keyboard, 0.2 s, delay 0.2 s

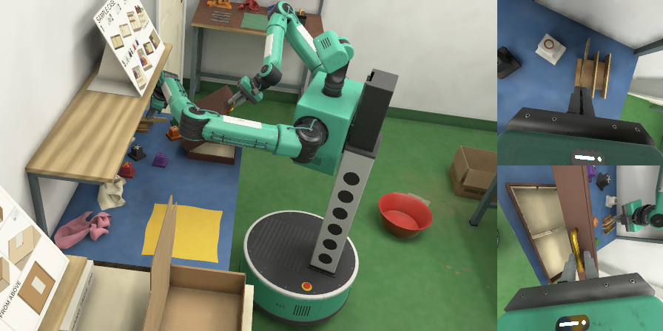R 64 1029 1759, -66 75 4, -75 -66 4, 16. L -287 1139 1764, -38 92 10, -8 -14 99, 3. Base. Camera 2007, 8 61 79, 99 -13 0

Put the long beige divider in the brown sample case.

R> x1 L> d3 r5 s21 i4 e2 j1 x3
